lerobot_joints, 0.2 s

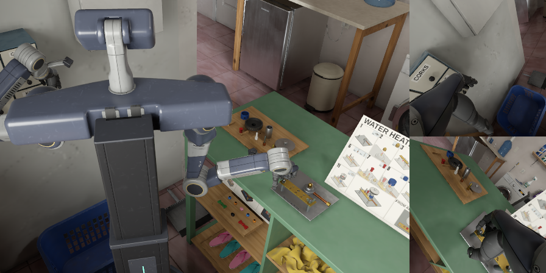R joints 60 3 48 113 32 -98 -58, 102 -516 74, 0 0 -100, 75 -66 0, 30, tips 15 15 124, 16 75 126, 6 43 74, -10 40 67, -21 39 59. L joints 72 83 -55 125 76 -98 45, 402 260 338, 0 0 -100, -100 0 0, 96, tips 15 12 123, 21 -106 124, 4 -106 125, -13 -107 122, -28 -102 104. Torso joints 656. Base. Camera -824 -51 1102, 76 -15 -64, -17 -98 2
{"right_j1.pos": 60.2, "right_j2.pos": 3.3, "right_j3.pos": 48.4, "right_j4.pos": 112.7, "right_j5.pos": 31.9, "right_j6.pos": -98.0, "right_j7.pos": -58.5, "right_grip.pos": 31, "right_thumb_x.pos": 15.5, "right_thumb_y.pos": 14.5, "right_thumb_z.pos": 124.5, "right_index_x.pos": 16.1, "right_index_y.pos": 75.2, "right_index_z.pos": 125.8, "right_middle_x.pos": 6.5, "right_middle_y.pos": 43.4, "right_middle_z.pos": 73.9, "right_ring_x.pos": -9.9, "right_ring_y.pos": 40.0, "right_ring_z.pos": 66.5, "right_little_x.pos": -21.1, "right_little_y.pos": 39.1, "right_little_z.pos": 59.3, "left_j1.pos": 71.6, "left_j2.pos": 83.3, "left_j3.pos": -54.9, "left_j4.pos": 124.6, "left_j5.pos": 75.7, "left_j6.pos": -98.1, "left_j7.pos": 44.7, "left_grip.pos": 100, "left_thumb_x.pos": 15.1, "left_thumb_y.pos": 12.1, "left_thumb_z.pos": 123.1, "left_index_x.pos": 21.1, "left_index_y.pos": -105.7, "left_index_z.pos": 124.2, "left_middle_x.pos": 4.0, "left_middle_y.pos": -106.2, "left_middle_z.pos": 125.3, "left_ring_x.pos": -12.5, "left_ring_y.pos": -106.9, "left_ring_z.pos": 121.5, "left_little_x.pos": -27.7, "left_little_y.pos": -101.5, "left_little_z.pos": 103.8, "t1.pos": 656.2, "forward.pos": 0.0, "left.pos": 0.0, "turn_left.pos": 0.0}

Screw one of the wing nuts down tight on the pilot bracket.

{"right_j1.pos": 61.5, "right_j2.pos": 7.0, "right_j3.pos": 48.7, "right_j4.pos": 110.3, "right_j5.pos": 30.1, "right_j6.pos": -100.1, "right_j7.pos": -61.7, "right_grip.pos": 34, "right_thumb_x.pos": 15.5, "right_thumb_y.pos": 14.4, "right_thumb_z.pos": 124.4, "right_index_x.pos": 15.8, "right_index_y.pos": 82.2, "right_index_z.pos": 125.6, "right_middle_x.pos": 6.5, "right_middle_y.pos": 43.4, "right_middle_z.pos": 74.0, "right_ring_x.pos": -9.9, "right_ring_y.pos": 40.0, "right_ring_z.pos": 66.7, "right_little_x.pos": -21.6, "right_little_y.pos": 39.1, "right_little_z.pos": 59.3, "left_j1.pos": 71.5, "left_j2.pos": 83.3, "left_j3.pos": -54.9, "left_j4.pos": 124.6, "left_j5.pos": 75.7, "left_j6.pos": -98.2, "left_j7.pos": 44.8, "left_grip.pos": 100, "left_thumb_x.pos": 15.1, "left_thumb_y.pos": 12.0, "left_thumb_z.pos": 123.1, "left_index_x.pos": 21.1, "left_index_y.pos": -105.7, "left_index_z.pos": 124.2, "left_middle_x.pos": 4.0, "left_middle_y.pos": -106.2, "left_middle_z.pos": 125.3, "left_ring_x.pos": -12.5, "left_ring_y.pos": -106.9, "left_ring_z.pos": 121.5, "left_little_x.pos": -28.1, "left_little_y.pos": -104.4, "left_little_z.pos": 102.2, "t1.pos": 656.2, "forward.pos": 0.0, "left.pos": -0.1, "turn_left.pos": 0.0}
